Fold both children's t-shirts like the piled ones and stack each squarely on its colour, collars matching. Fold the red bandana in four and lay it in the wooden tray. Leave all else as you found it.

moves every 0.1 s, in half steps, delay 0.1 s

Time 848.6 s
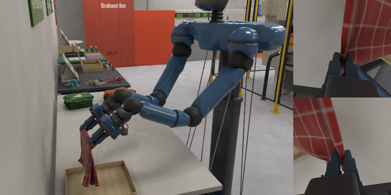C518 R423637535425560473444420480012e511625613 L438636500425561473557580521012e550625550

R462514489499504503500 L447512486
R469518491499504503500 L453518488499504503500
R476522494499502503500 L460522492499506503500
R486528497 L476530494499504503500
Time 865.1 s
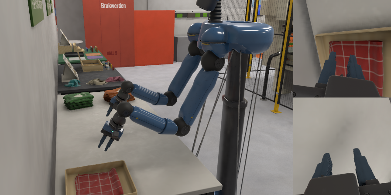C518 R443664639455588514416453526043e534642667 L443666546451587503587549495021e541648570

L500504427499488503497
L499506430500488500500
L495504431500488500497
L494504434499490503500
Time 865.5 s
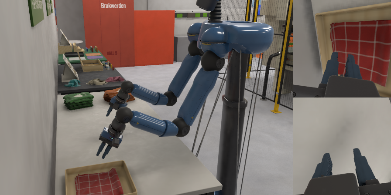C518 R443664639455588514416453526043e534642667 L443667529450587499587550502015e539646564

L493506438499490503497
L492506441501488502500
L490508442501488502497
L487512445503488501500
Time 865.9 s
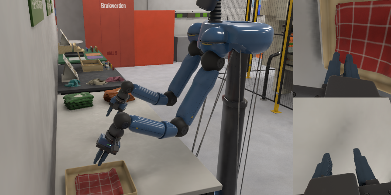C518 R443664639455588514416453526043e534642667 L441669516449586495585551509008e537643559

L484516448507488502500
L476528449510486505500
L471544451513484506493
L467552455515484505500
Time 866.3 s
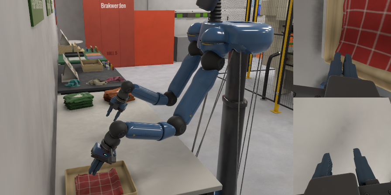C518 R443664639455588514416453526043e534642667 L437674504448585496583552521001e533639552

L465552460513486506500
L474542471508490505500
L485526482505494502500
L493510492503496501500
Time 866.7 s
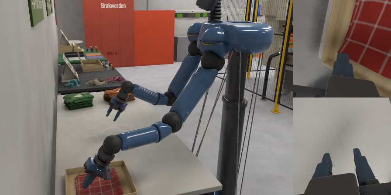C518 R443664639455588514416453526043e534642667 L430685496445584499579552533000e527631545

hold
hold
hold
hold
hold
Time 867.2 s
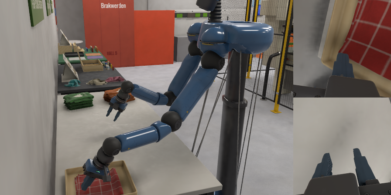C518 R443664639455588514416453526043e534642667 L430685496445583498578552534000e526629544

L498500501
L498500501
L498500501
hold
hold
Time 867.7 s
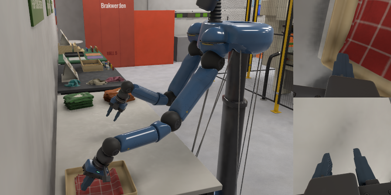C518 R443664639455588514416453526043e534642667 L429686496445583498578552534000e526629544

hold
L501504502497500499500
L500510504495500498500
L497518508490500497500
L497526508488500496500
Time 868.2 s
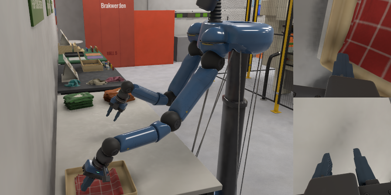C518 R443664639455588514416453526043e534642667 L429687496446584496579552533000e526629545

L498530505488500496500
L501532502488500496500
L502530499488500496500
L502530499490500497500
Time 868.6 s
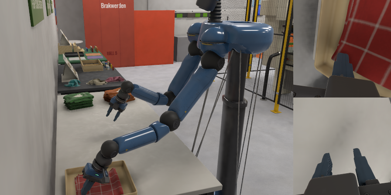C518 R443664639455588514416453526043e534642667 L429694497449585488580553528000e525630547

L500522500493500498500
L500514500
L500508500
hold
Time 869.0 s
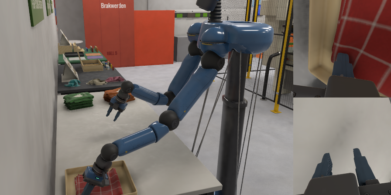C518 R443664639455588514416453526043e534642667 L429698497449585485581553525000e524630548

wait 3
L502502499
L502504499
L500506500
L500504500
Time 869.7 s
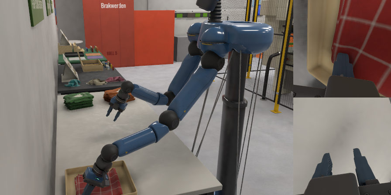C518 R443664639455588514416453526043e534642667 L429699497449585485581553526000e524630548

L501504502
L501506502
L500508500
L500510500
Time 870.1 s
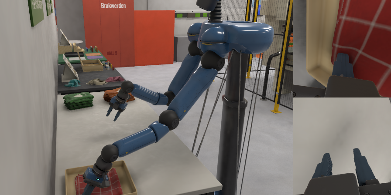C518 R443664639455588514416453526043e534642667 L429699497449585484581553525000e524629548

L500500500
hold
L498502501
hold
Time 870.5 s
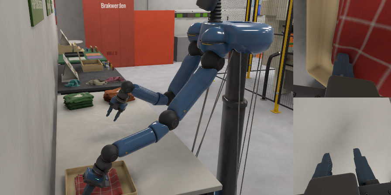C518 R443664639455588514416453526043e534642667 L429699497449585485581553526000e524629548

hold
hold
L500498500
L500492500
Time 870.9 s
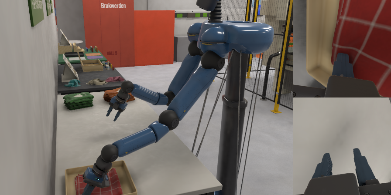C518 R443664639455588514416453526043e534642667 L429699497449585485581553525000e523629548

L500482500
L503474501
L505466502497502499500
L505462502497502499511
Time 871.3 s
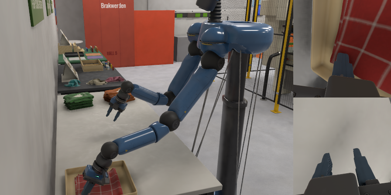C518 R443664639455588514416453526043e534642667 L429695497450585485581553525000e525631549

L508456503500500500500
L516452507500500500524
L526446511500500500500
L536446516500500500533
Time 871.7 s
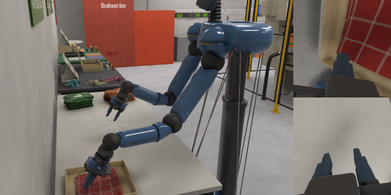C518 R443664639455588514416453526043e534642667 L432685499450585484581553524006e528634551

L541450518
L542456520502500499512
L545460523
L551464525501500497506
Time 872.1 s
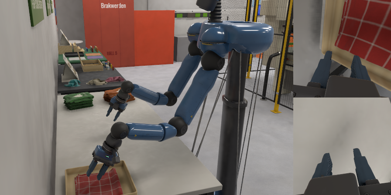C518 R443664639455588514416453526043e534642667 L441674503450585484581553525040e535641555

L556468530
L560468533501500497507
L565470535
L568474538501500497505
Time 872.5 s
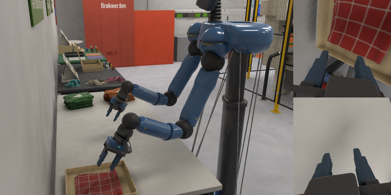C518 R443664639455588514416453526043e534642667 L453667510451586484582552525053e543646559

L571478539
L568482538501500497500
L554488529
L535494519
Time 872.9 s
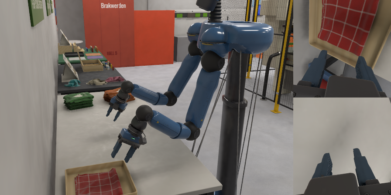C518 R443664639455588514416453526043e534642667 L468662518452586485583551525058e553652565

L516498509
L503502503501500497503
hold
hold
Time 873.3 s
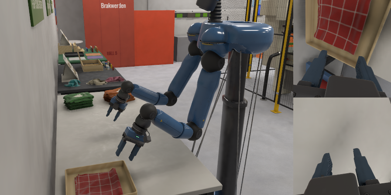C518 R443664639455588514416453526043e534642667 L471662520453587485583550526058e556653567

hold
L502498499
hold
hold
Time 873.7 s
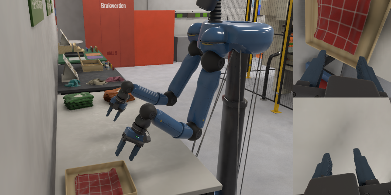C518 R443664639455588514416453526043e534642667 L471662520453587485583549526061e555653567

hold
hold
hold
L502500499
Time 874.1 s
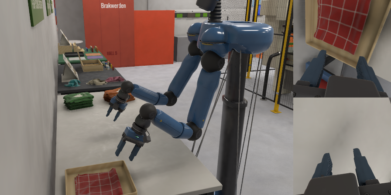C518 R443664639455588514416453526043e534642667 L471662520453587485583549526061e555653567

hold
hold
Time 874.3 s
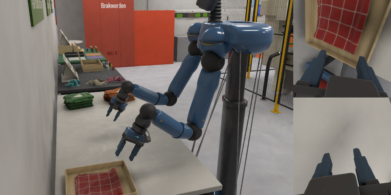C518 R443664639455588514416453526043e534642667 L472662519453587485583549526061e555653567

hold
hold
hold
hold
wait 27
done
